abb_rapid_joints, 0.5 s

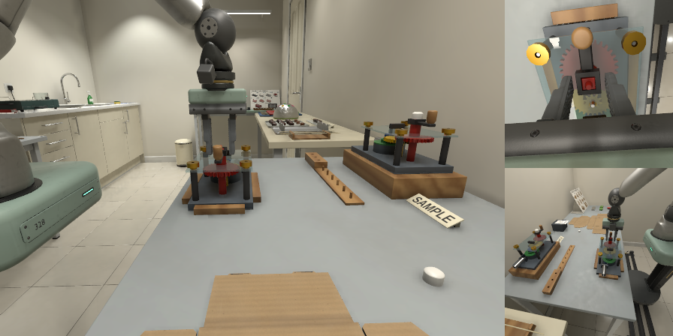R joints -73 31 -64 124 38 48 78, 416 137 916, 0 0 -100, -100 6 0, 36. Torso joints 492. Base. Camera 451 -409 1029, 5 96 -28, 100 -6 -1
MoveAbsJ [-73.0,30.9,-63.8,124.4,38.2,47.9,78.5], vmax, fine, tool0;
g_MoveTo 36.3;
Set_torso [491.9];
Set_base [0.0,0.0,0.0];

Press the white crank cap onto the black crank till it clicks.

MoveAbsJ [-75.6,29.1,-68.1,122.7,35.0,51.5,80.2], vmax, fine, tool0;
